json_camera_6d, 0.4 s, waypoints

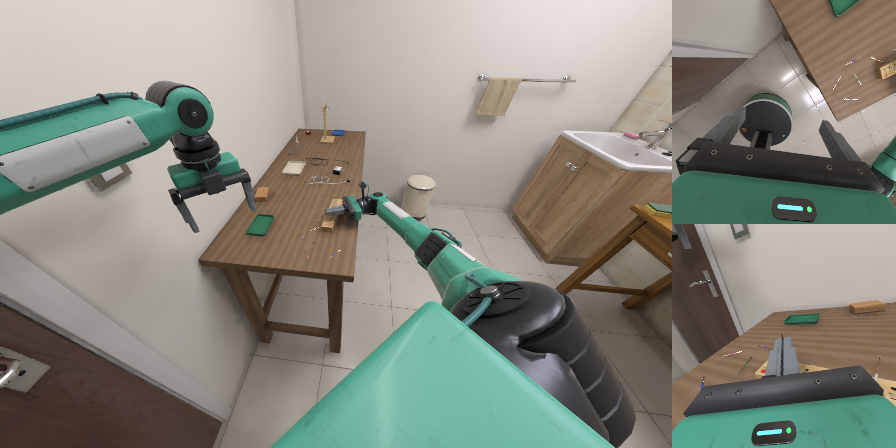R -30 -48 885, -97 18 -17, -25 -63 73, 1. L -241 -21 484, 0 76 65, 79 -40 46, 110. Camera 610, 0 -76 -65
{"right": {"position": [-0.030, -0.048, 0.885], "rotation": [-0.018, -0.753, -0.658, -0.247, -0.634, 0.733], "gripper": 0.001}, "left": {"position": [-0.241, -0.021, 0.484], "rotation": [-0.612, -0.517, 0.599, 0.791, -0.399, 0.464], "gripper": 0.110}}

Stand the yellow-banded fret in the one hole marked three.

{"right": {"position": [-0.026, -0.046, 0.885], "rotation": [-0.022, -0.752, -0.659, -0.245, -0.635, 0.733], "gripper": 0.000}, "left": {"position": [-0.241, -0.021, 0.484], "rotation": [-0.612, -0.517, 0.598, 0.791, -0.400, 0.464], "gripper": 0.110}}
